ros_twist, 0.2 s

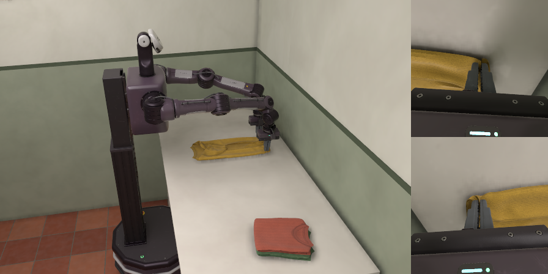R 657 -75 25, 0 14 -99, -100 0 0, 2. L 657 69 26, 0 -14 -99, 100 0 0, 4. Base. Camera 66 -1735 1087, 13 86 -49, 99 -17 -2

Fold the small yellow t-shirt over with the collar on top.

right_twist: {linear: {x: -0.020, y: 0.003, z: 0.066}, angular: {x: 0.00, y: 0.00, z: 0.00}}
right_gripper: {position: 0.000}
left_twist: {linear: {x: -0.018, y: -0.003, z: 0.065}, angular: {x: 0.00, y: 0.00, z: 0.00}}
left_gripper: {position: 0.000}
cmd_vel: {linear: {x: 0.000, y: 0.000}, angular: {z: 0.00}}
